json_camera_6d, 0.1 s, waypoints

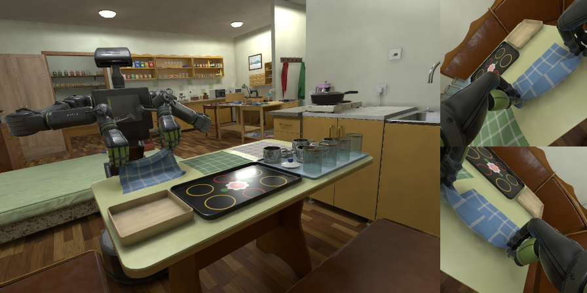R -383 66 924, 7 97 23, 66 13 -74, 0, tips 15 32 124, 21 47 124, 5 47 126, -13 47 121, -27 49 109. L -226 0 1022, 7 97 24, -43 -19 88, 0, tips 15 -44 125, 23 -53 127, 3 -48 126, -12 -46 122, -28 -49 110. Base. Camera 328, -7 -97 -23
{"right": {"position": [-0.383, 0.066, 0.924], "rotation": [0.749, -0.201, 0.631, 0.658, 0.126, -0.742], "gripper": 0.000, "thumb": [0.015, 0.032, 0.124], "index": [0.021, 0.047, 0.124], "middle": [0.005, 0.047, 0.126], "ring": [-0.013, 0.047, 0.121], "little": [-0.027, 0.049, 0.109]}, "left": {"position": [-0.226, 0.000, 1.022], "rotation": [-0.901, 0.169, -0.398, -0.426, -0.190, 0.884], "gripper": 0.000, "thumb": [0.015, -0.044, 0.125], "index": [0.023, -0.053, 0.127], "middle": [0.003, -0.048, 0.126], "ring": [-0.012, -0.046, 0.122], "little": [-0.028, -0.049, 0.110]}, "base": [0.000, 0.000, 0.000]}

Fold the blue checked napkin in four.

{"right": {"position": [-0.387, 0.075, 0.934], "rotation": [0.750, -0.201, 0.630, 0.658, 0.128, -0.742], "gripper": 0.000, "thumb": [0.016, 0.047, 0.119], "index": [0.020, 0.038, 0.120], "middle": [0.005, 0.042, 0.123], "ring": [-0.013, 0.047, 0.121], "little": [-0.027, 0.049, 0.109]}, "left": {"position": [-0.230, 0.009, 1.032], "rotation": [-0.901, 0.165, -0.402, -0.429, -0.190, 0.883], "gripper": 0.000, "thumb": [0.021, -0.089, 0.098], "index": [0.018, -0.024, 0.112], "middle": [0.006, -0.035, 0.118], "ring": [-0.012, -0.046, 0.122], "little": [-0.028, -0.049, 0.110]}, "base": [0.000, -0.001, 0.000]}
